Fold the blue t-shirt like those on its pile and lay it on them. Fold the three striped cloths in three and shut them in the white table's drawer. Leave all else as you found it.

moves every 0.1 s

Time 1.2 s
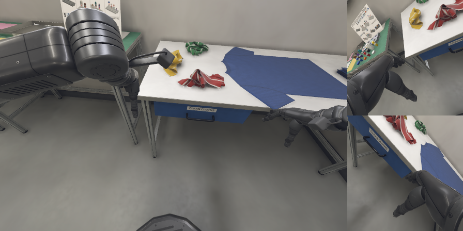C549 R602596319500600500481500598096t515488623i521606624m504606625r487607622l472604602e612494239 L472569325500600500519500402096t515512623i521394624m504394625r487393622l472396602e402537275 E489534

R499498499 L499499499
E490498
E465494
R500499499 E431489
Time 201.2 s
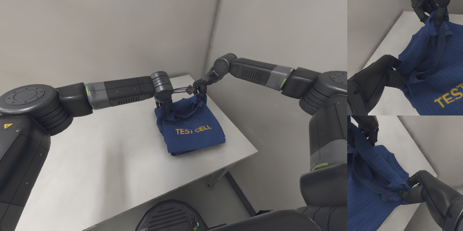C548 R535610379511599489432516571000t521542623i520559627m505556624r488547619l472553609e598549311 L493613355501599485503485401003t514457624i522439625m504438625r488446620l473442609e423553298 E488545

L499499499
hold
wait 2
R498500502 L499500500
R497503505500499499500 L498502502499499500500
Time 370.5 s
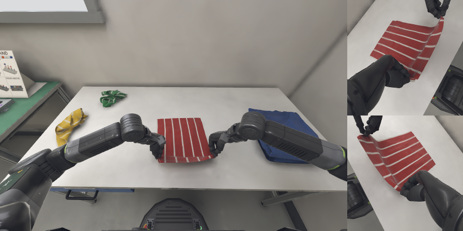C548 R546633313500592462451533580000t518545624i519556626m505551626r488547622l472549609e624581269 L482635312500592462450467420000t513462625i521450625m504452626r487453622l472451609e397599283 E500547

R498495518495502499500 L499495516495498501500
R498496518496502499500 L499496517495498501500
R499498518496502499500 L498498517495498501500
R499499518495502499500 L498499517495498501500
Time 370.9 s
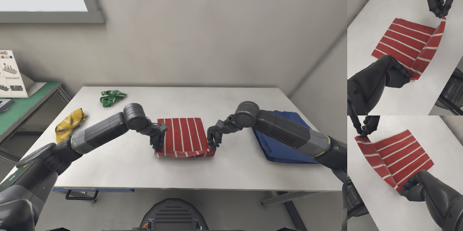C548 R545632320500589455454540579000t518545624i519557626m505551626r488547622l472549609e620582276 L482633319499589455453460421000t513462625i521450625m504452626r487453622l472451609e401598288 E500547

R498501518495502499500 L498501516496498501500
R498502518495502499500 L499503516496498501500
R499504517495502498500 L498504516495498501500
R499505517495502498500 L499504515495498501500
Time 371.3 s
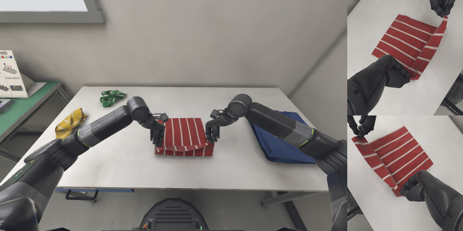C548 R545633328500585448457547577000t518545624i519557626m505551626r488547622l472549609e614583282 L481635326500585448456453423000t513462625i521450625m504452626r487453622l472451609e404597291 E500547

R498507516496502499500 L498506515496498501500
R498508515496502499500 L499508513495498501500
R499510514495502499500 L499510513495498501500
R499510513495502498500 L499510513496499501500
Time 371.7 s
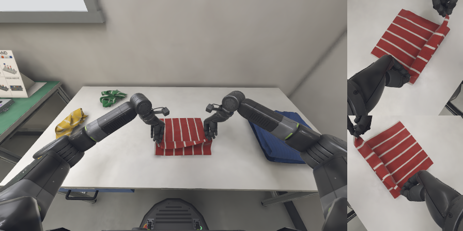C548 R544637335499581441460553574000t518546624i519557626m505551626r488547622l472549609e608585288 L481638332500581442459447426000t514460625i521453625m504451626r487453622l472451609e409597294 E500547

R499512512496501498500 L499511511496499501500
R499514511496501499500 L499512509495498502500
R499515509495502499500i500478490 L499514509495498502500
R499515508495502498500 L499514508496498501500
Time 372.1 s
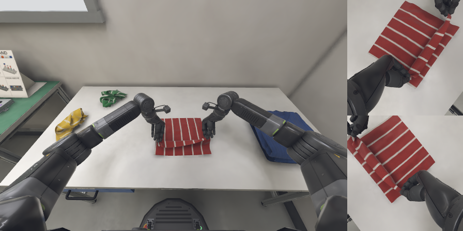C548 R544643340500576435463560571000t519546624i521557626m505549625r488547622l472549609e602587292 L481644336499576436462440429000t514460625i521452625m504451626r487453622l472451609e414597296 E500547

R499515507496502498500 L499514506496498501500
R499515506496502499500 L499514505496498501500
R499513503497501499500i495479491 L499512503497499501500
R500510502498501499500 L500509501498499501500
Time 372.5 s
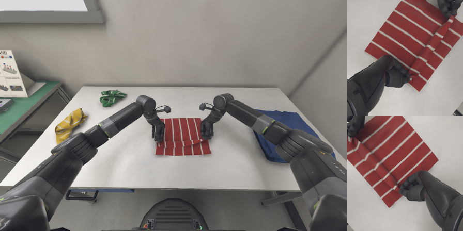C548 R544649342499572431465565568000t520546624i523557626m505543622r488547622l472549609e596589295 L480650338500572431464436432000t514460625i521452625m504451626r487453622l472451609e418598297 E500547

R500505500499500499500 L500504500
Rt502531481i501477490
L499499499500500500500
hold
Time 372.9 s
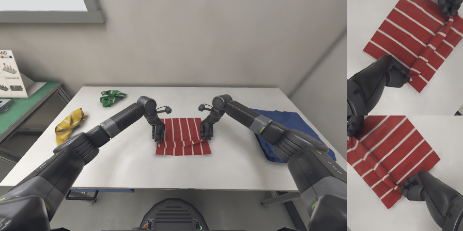C548 R544651342500571430466566567000t522549623i523559627m505542621r488547622l472549609e595590295 L480651339500572430465435433000t514460625i521452625m504451626r487453622l472451609e419598297 E500547

Rt498528483m500499500
hold
hold
R499498499t497529483 L500499498
hold
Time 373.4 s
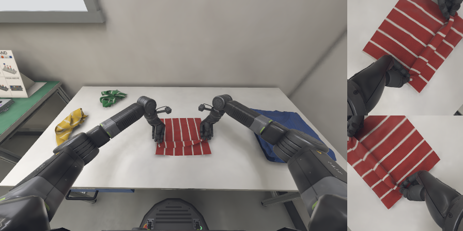C548 R544651342500571430466566567000t523550622i527559627m505540620r488547622l472549609e595590295 L480651338500572430465435433000t514460625i521452625m504451626r487453622l472451609e419598297 E500547

hold
hold
R500498499503500500500t497528484 L500498499502500500500
R500497498506500500500t495516491i493483493m499508502r499506501l499506501 L500497499506500500500t501497498i500498500m500497499r500494500l499494501
R500497498509500500500t493491500i494500498m499522505r499515501l497515501 L499496498509500500500t501509500i501487502m500490499r499485501l498485501
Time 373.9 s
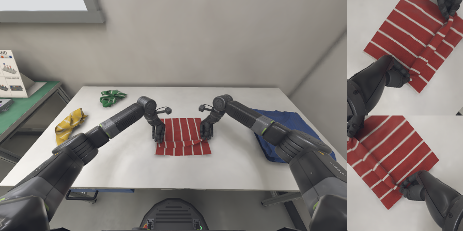C548 R544650342500574433466563570000t522550623i525560627m505542621r487548622l472551609e597590294 L481651338500574433465437430000t514460625i521451625m504450626r487452622l472450609e418599296 E500547

R500496498512501500500t493476502i497511499m499526505r500523500l500524500 L499495498512500500500t501518500i501480501m500479499r499478500l499479501
R500496498513501500500t495470502i498511498m500522503r500516499l502517499 L500495498513500500500t501518500i500480500m500483500r501485500l501485500
R499496498513500500500t497475501i499510499m500517501r501508499e516496489 L500496498513500500500t500511500m500487500r501492499l501492499e485499493
R499496498513500499500t499490500i499504499m500508500r501505499l501504499 L500496499513500500500r501494499l502494499
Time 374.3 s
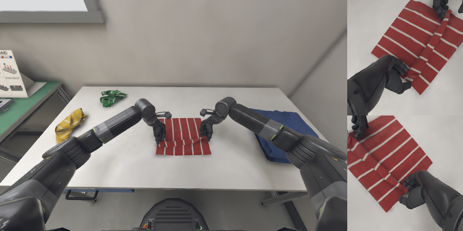C548 R544650343499584446466551579028t515526624i521571625m504567625r487569622l472572609e604589289 L481650339500584446465449421031t515477624i521431626m504431626r487432622l471430610e412599294 E500547

R500496498513500499500t500498500 L499496499514500500500
R500497497513500500500i500499500 L499497498513500500500i500499500r500497500
R500497497513500500500t500501500 L499497499513500500500l500499500
R499497498513500500500m500499500 L500498499513500499500
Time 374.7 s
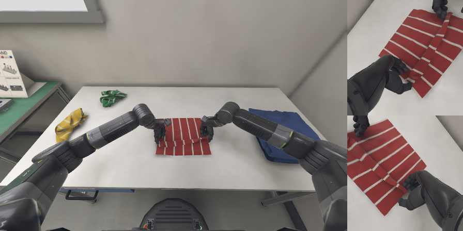C548 R544649343500594465466533588038t515520624i521573625m504573625r488573621l472575609e609589284 L480649339499594466465468412037t515479625i521428626m504427625r488427621l473425609e406600290 E500547

R499498498513500500500 L500498499513500499500
R500497499514500500500 L499498498513500500500
R500498498513500500500 L499498499513500500500
R500498498510500500500 L500498499510500500500
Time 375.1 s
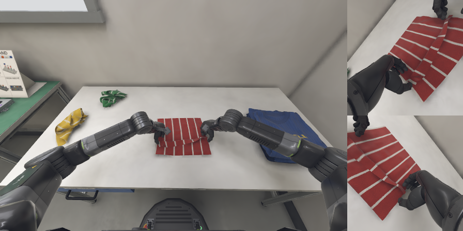C548 R544648343500599484467515593037t515521624i521572625m504572625r488573621l472575609e613590279 L480649340500599485465485407037t515479625i521427626m504427625r487427622l473425609e403602286 E500547

R499499498507500500500 L500498499507500500500
R499498499504500500500 L500499499504500500500
hold
hold
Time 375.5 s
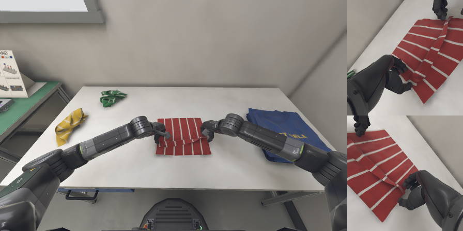C548 R544648343500600491466508594037t515521624i521572625m504572625r488573621l472575609e614590277 L480648340500600491465492407037t515479625i521427626m504427625r487427622l473425609e402603284 E500547

hold
R498499499503499501500 L496494501502500500500
R496498499506499501500 L493488503503501500500
R494497498509499502500 L490482505504502500500
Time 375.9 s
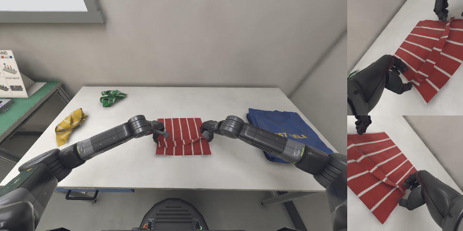C548 R543648344499600497465503594037t515521624i521572625m504572625r488573621l472575609e615591276 L479645341500600494464494407037t515479625i521427626m504427625r487427622l473425609e400602284 E500547

R491496498511498502500 L488478507505502500500
R490497498510498502500 L485479510505502500500
R490499498508498502500 L483483513503502499500
R490501498506498502500 L478488517502502500500
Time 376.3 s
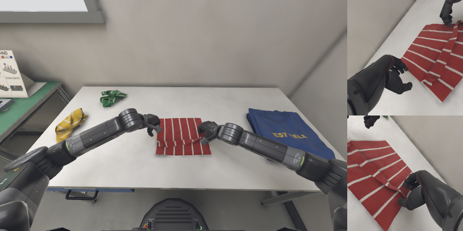C548 R539647344496599510463489592037t515521624i521572625m504572625r488573621l472575609e615593273 L472638347500600500462500408037t515479625i521427626m504427625r487427622l473425609e396597284 E500547

R490502498504498501500 L476492520501502500500
R490503498504498501500 L475493522
R490503498503498502500 L475493522500501500500e490486501
R490503498503499502500 L475493521500502500500
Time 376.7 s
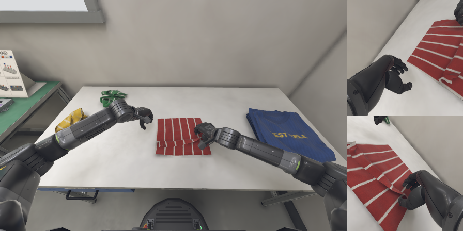C548 R534649343493599515461483590037t515521624i521572625m504572625r488573621l472575609e614596271 L462635356500600500459500409037t515479625i521427626m504427625r487427622l473425609e391592283 E500547

R490503498503499501500 L475493521500502500500
R489503499503498501500 L476494521
R487502500503498501500 L477495521500501500500
R483501502 L479496521
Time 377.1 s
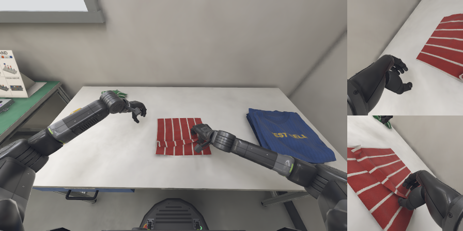C548 R530650343492598519459480589037t515521624i521572625m504572625r488573621l472575609e612600271 L453633365500600500458500409037t515479625i521427626m504427625r487427622l473425609e389588284 E500547

R479500505e485507513 L481498521
R478499507 L482499521
R477498507 L482499522
R477499506 L483499520
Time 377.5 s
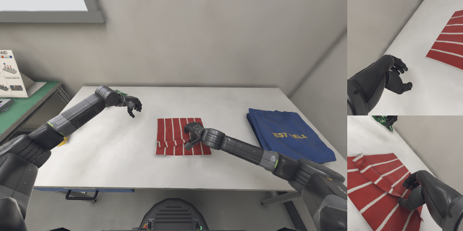C548 R519650346491598519459479589037t515521624i521572625m504572625r488573621l472575609e604603277 L444633375500600500457500410037t515479625i521427626m504427625r487427622l473425609e391586287 E500547

R477499505 L484498519
R480499504 L489498513
R482498503 L496499507
R483498502 L499499504
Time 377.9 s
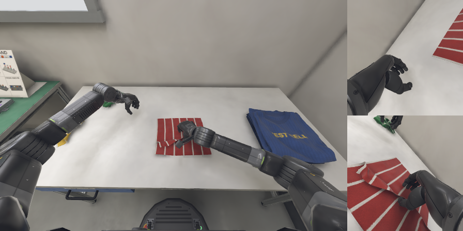C548 R511650348491598519459479589037t515521624i521572625m504572625r488573621l472575609e597606281 L440633380500600500457500410037t515479625i521427626m504427625r487427622l473425609e393585289 E500547

R483499502 L499498503
R483499503 L498498503
R483499503 L498498503
R483499502e484501509 L498499504
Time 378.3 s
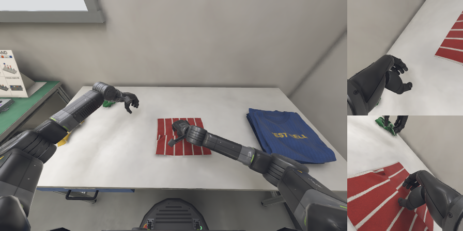C548 R503650350492598519459479589037t515521624i521572625m504572625r488573621l472575609e590608284 L439633382500600500458500409037t515479625i521427626m504427625r487427622l473425609e394585290 E500547

R483499502 L499499504
R483498503 L499498503
R483499502 L499499503
R483499502 L499499502
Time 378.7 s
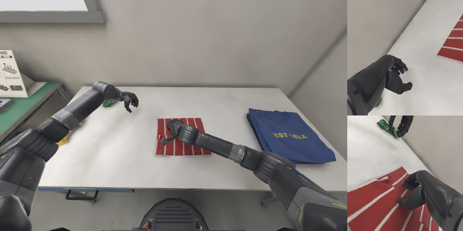C548 R496651351492598519459479589037t515521624i521572625m504572625r488573621l472575609e583609287 L438633384500600500457500409037t515479625i521427626m504427625r487427622l473425609e395585291 E500547

R483499502
R483499502
R483499502
R483499502
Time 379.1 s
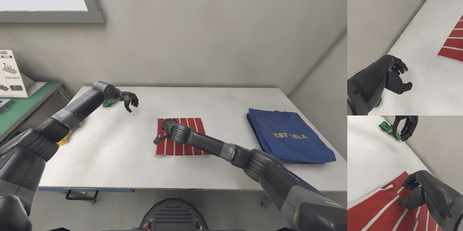C548 R489651352492598519459479589037t515521624i521572625m504572625r488573621l472575609e576610289 L438633384500600500457500409037t515479625i521427626m504427625r487427622l473425609e395585291 E500547

R483498502
R483498501
R483499501e483498506
R483499502e484498506
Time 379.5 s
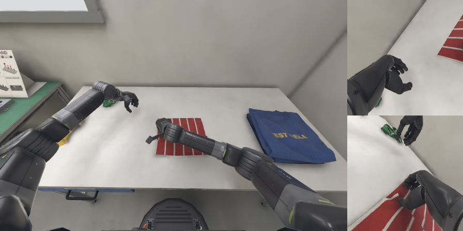C548 R481651353492598519459479589037t515521624i521572625m504572625r488573621l472575609e569611291 L438633384500600500458500409037t515479625i521427626m504427625r487427622l473425609e396585291 E500547

R484498503e483499505
R483499502e482500504
R484497502e483498504
R491491504499501500500
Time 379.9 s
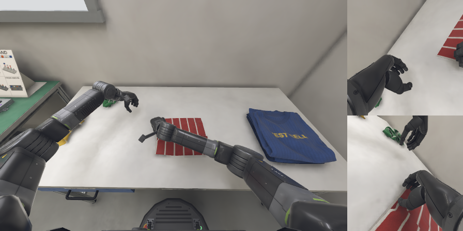C548 R474650355492598519459479589037t515521624i521572625m504572625r488573621l472575609e562610293 L438633384500600500458500409037t515479625i521427626m504427625r487427622l473425609e396585291 E500547

R500483507498502499500
R504478509497503499500
R505478509496503499500
R505482508497502499500
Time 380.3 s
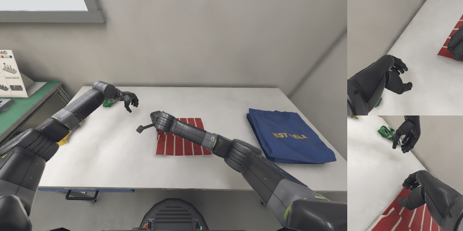C548 R475642359494599514462485591037t515521624i521572625m504572625r488573621l472575609e560606296 L438633384500600500458500409037t515479625i521427626m504427625r487427622l473425609e396585291 E500547

R504486506498502499500
R502492502
hold
hold
R501499499
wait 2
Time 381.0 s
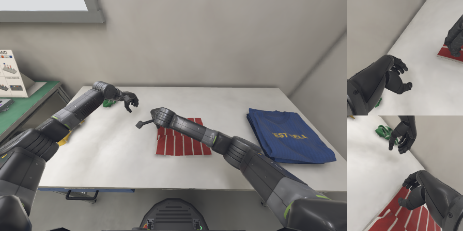C548 R475639360495599513463486592037t515521624i521572625m504572625r488573621l472575609e559604298 L438633384500600500458500409037t515479625i521427626m504427625r487427622l473425609e396585291 E500547

R502499499 L501498500
R503499499 L502498499
hold
hold
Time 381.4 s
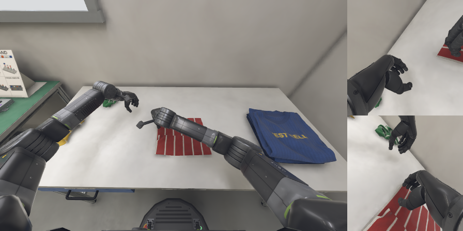C548 R476639360495599513463486592037t515521624i521572625m504572625r488573621l472575609e559604298 L438633384500600500458500409037t515479625i521427626m504427625r487427622l473425609e396585291 E500547

R501499499
hold
R505499501t500498500i500503500m500503500r500503500l500502500 L503499499t500502500i500498500m500498500r500498500l500497500
R513499503499500500500 L507500499
R522499506499500499500 L512502498500498500500i500498500m500498500r500498500
R530499509498501499500e521494502 L517503497500497500500
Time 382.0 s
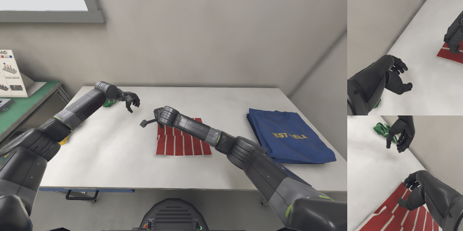C548 R481640361495599512463487592041t515519624i521575625m504575625r488576621l472577609e563604298 L440634384500600500459500409040t515481625i521425626m504425625r487425622l473422609e397586292 E500547

R536499512 L520504496501497500500
R538499512498500499500 L521504497501497500500
R537500511498500499500 L520505497500497500500
R537500512498501499500 L520504497500498500500
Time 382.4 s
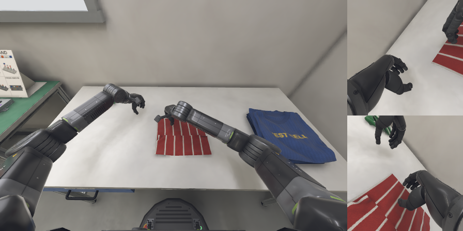C548 R496640367497600509464490593041t515519624i521575625m504575625r488576621l472577609e573601298 L448636383500600500463500407041t515481625i521425626m504425626r487424622l473422609e399588293 E500547

R537500512498501500500 L519504496500498500500
R537499512498501500500 L519504496500497500500e508502505
R537499512497501499500 L520505497500497500500
R536499511e519489499 L520504497500497500500
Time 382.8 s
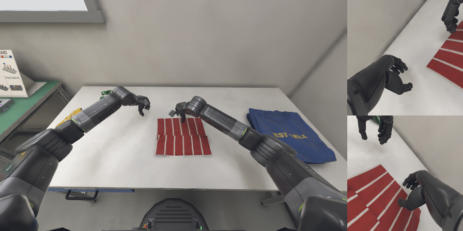C548 R511640372498600505465494594041t515519624i521575625m504575625r488576621l472577609e582599297 L456639382500600500466500406041t515481625i521425626m504425625r487424622l473422609e403589295 E500547

R537499512498500499500 L519504497500497500500
R537500512498500499500 L520504496500497500500
R537500511498501499500 L519506496500497500500
R537499511498501499500 L519505497500497500500
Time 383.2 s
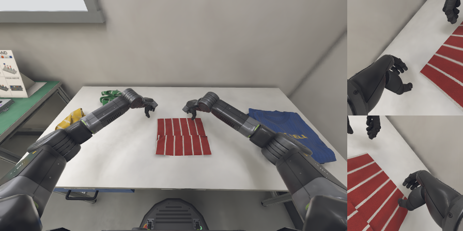C548 R527641377499600503466497594041t515519624i521575625m504575625r488576621l472577609e589595295 L465641381501600500471500404041t515481625i521425626m504425626r487424622l473422609e408592296 E500547

R533499510 L517504497
R525499508499500500500 L513503497500498501500
R515499505499501500500 L508502498
R506499501 L503499499501499500500
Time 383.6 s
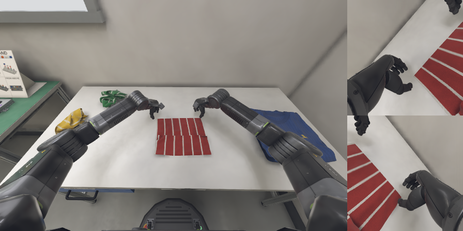C548 R537641381500600500466500594041t515519624i521575625m504575625r488576621l472577609e593593295 L470643380500600500474500404041t515481625i521425626m504425625r487424622l473422609e411593297 E500547

hold
hold
hold
hold
hold
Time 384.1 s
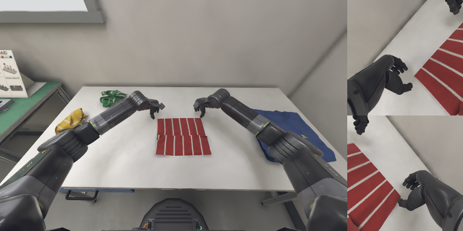C548 R538641381500600500467500594041t515519624i521575625m504575625r488576621l472577609e593593295 L470643380500600500474500403041t515481625i521425626m504425626r487424622l473422609e411594297 E500547

R498499499 L499500499
hold
L499499499
hold
hold
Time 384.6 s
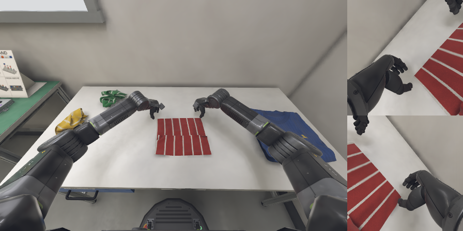C548 R538641381500600500467500594041t515519624i521575625m504575625r488576621l472577609e593593295 L470643380500600500474500403041t515481625i521425626m504425626r487424622l473422609e411594297 E500547

R500502499500502500500t500503500i500498500m500498500r500498500l500496500 L502501499500498500500t500496500i500503500m500503500r500503500l500502500
R501505499501505500500t500504500i500496500m500496500r500496500 L505504498501495500500i500502500m500501500r500504500l500504500
R501510498502508500500t500501500i500501500m500501500 L509508497502491500500t501491498i500504499m500502499
R501513499502511500500t500505500i500499500m500499500 L511510497502489499500t500499500i500501500m500501500
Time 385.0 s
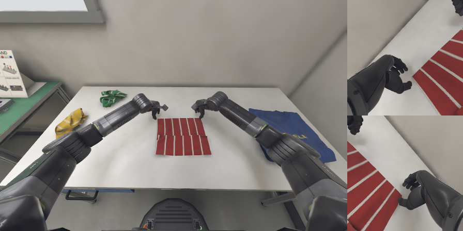C548 R538644381500600502475498597037t515522624i521574625m504574625r488572621l472573609e593595294 L473646380500600502483502401032t516474624i521428625m504427625r487428621l472426609e413596297 E500547

R501515498502512501500t500501500i500498500m500498500 L512511497502488499500t500496500i500503500m500502500
R502515499502512500500t500502500i500498500m500499500 L511511498502488500500t499503500i500501500
R501513499502509500500t500506499i500496500m500498500 L509510498501491500500t500502500
R500510499501506500500t500501500i500500501m500500501 L506508498501494500500t500503500
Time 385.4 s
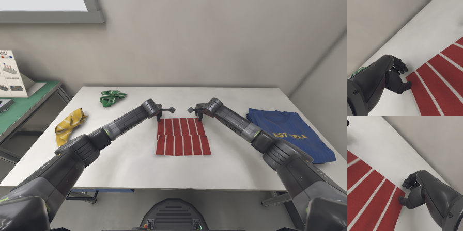C548 R538651381500600504490496599029t515527624i521570625m504571625r488572621l472573609e590599292 L477651380500600504498504400032t515476624i521430625m504429625r487428621l472426609e419600296 E500547

R500508499t500497500i500500501m500499500 L502507498
R500507499500501500500t500496501i500501500 L500507499
R500505499 L499505500
R500503499 L500503499
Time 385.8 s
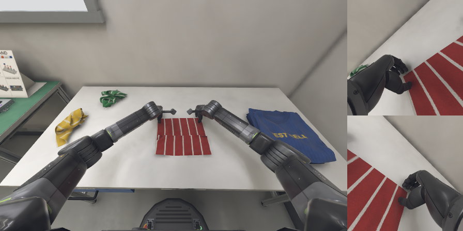C548 R539653381499600504492496600033t515523624i521571625m504571625r488572621l472573609e589601292 L477654380500600504500504400033t515477624i521430625m504429625r487428621l472426609e421601296 E500547

hold
L500501499
Rt500499500
hold
Rt500503500i500497500m500498500r500498500l500497500 Lt500499500i500502500m500503500r500503500l500502500
Rt500505500i500495500m500495500r500496500l500494500 Lt500497500i500504500m500505500r500505500l500505500
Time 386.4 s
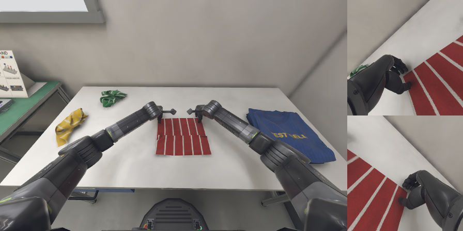C548 R539653381499600504492496600032t515523624i521571625m504570625r488571621l472573609e589601292 L477654380500600504499504400032t514477624i521430625m504429625r487429622l472427609e421601296 E500547

Ri500495500 Lm500505500r500505500
Rt500505500i500495500m500495500r500496500l500495500 Lt501497500i500504500m500505500r500505500l500505500
Rt500504500i500495500m500495500r500496500l500495500 Lt501497500i500504500m500505500r500505500l500505500
Rt500504500i500495500m500495500r500496500l500495500 Li500504500m500505500r500505500l500505500
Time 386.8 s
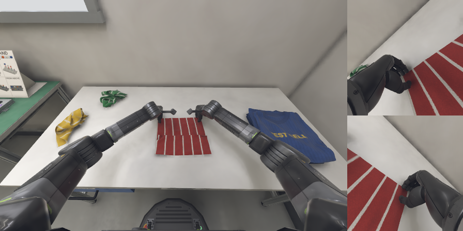C548 R538653381499600504492496600020t515529624i521564626m504564625r488566621l472565609e589601292 L477654380500600504499504400023t515474624i521435625m504436625r487436622l472433609e421601296 E500547

Rt500504500i500494500m500495500r500496500l501495500 Lt500497500i500504500m500505500r500505500l500506500
Rt500504500i500494500m500495500r500496500l501496500 Lt500497500i500504500m500505500r500505500l500506500
Rt500504500i500494500m500495500r500496500l500496500 Li500504500m500505500r500505500l500506500
Rt500504500i500494500m500495500r500496500l500496500 Lt500496500i500504500m500505500r500505500l500506500
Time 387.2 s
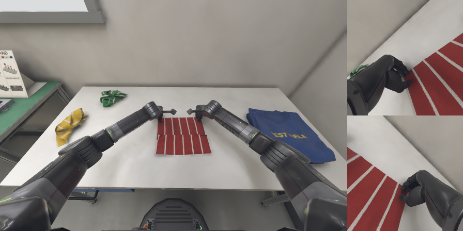C548 R538653381499600504492496600009t514533624i521557626m504557625r488561621l473560609e589601292 L477654380500600504499504400014t515471624i521440625m504443625r487442622l472441610e421601296 E500547

Rt501505500i500494500m500495500r500496500l500496500 Li500504500m500505500r500505500l500506500
Rt501505500i500493499m500495500r500496500l500496500 Lt500496501i500505500m500505500r500505500l500506500
Rt500505500i500493498m500495500r500496500l500496500 Lt500496501i500505500m500506500r500505500l501506500
Rt500505500m500495500r500496500l500496500 Lt500495500i500505500m500506500r500505500
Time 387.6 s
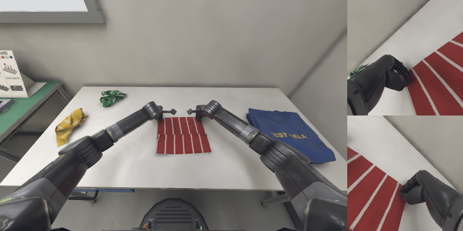C548 R538653381499600504492496600000t515538625i521549625m504551625r488556621l472554609e589601292 L477653380500600504499504400005t514467625i521446625m504449626r487449622l472448610e421601296 E500547

Rt500505500m500495500r500496500l500495500 Lt501493500i500505500r500504500
Rt500507500r500496500 Lt500493499i500505499m500503499
Rt501507499r500496500 Lt500493499i500505498
Rt501507499i499499500r500495500 Lt500493500i500503499
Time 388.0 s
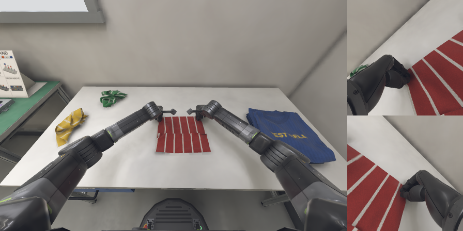C548 R538653381499600504492496600000t514540626i522550626m504548626r488551621l472549609e589601292 L477654380500600504499504400000t515461625i521451625m504453625r487453622l473451610e422601296 E500547

Rt501508497i499496499m500497499
Rt501512496i499493498m500496498 Lt501493499
Li499502499
Lt501490496i499505498m500503499
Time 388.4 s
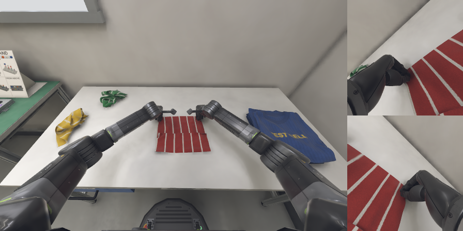C548 R538653381499600504492496600000t514542625i521549625m504547626r488547621l472549609e589601292 L478653380500600505499505400000t515459626i522449626m504453626r487453622l473451610e421601296 E500547

Lt501489496i499506498
hold
hold
hold
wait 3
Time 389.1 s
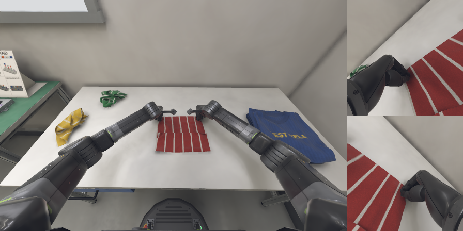C548 R538653381499600504492496600000t513542625i521549625m504547626r488547621l472549609e589601292 L478654380500600505499505400000t514457625i521450626m504454625r487453622l473451610e422601296 E500547

Lm501502499
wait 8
R501500498 L499499499
R501497497501500500500 L499496498501500500500
R500494497i499494498 L499493497
R500490497502500500500e506496500 L500490497502500500500e494496501
